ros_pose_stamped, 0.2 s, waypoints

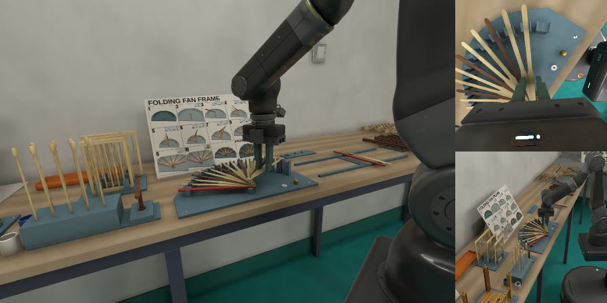R 445 -49 55, 0 -1 -100, -100 -9 0, 21. Base. Camera 97 425 266, 70 -67 -27, -70 -71 -6
pose: {position: {x: 0.4449, y: -0.0492, z: 0.0545}, orientation: {x: 0.740, y: -0.673, z: 0.004, w: 0.004}}
gripper: {position: 0.0212}
base: {forward: 0.0000, left: 0.0000, turn_left: 0.000}

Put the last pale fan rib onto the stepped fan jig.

pose: {position: {x: 0.4450, y: -0.0493, z: 0.0543}, orientation: {x: 0.740, y: -0.673, z: 0.004, w: 0.005}}
gripper: {position: 0.0282}
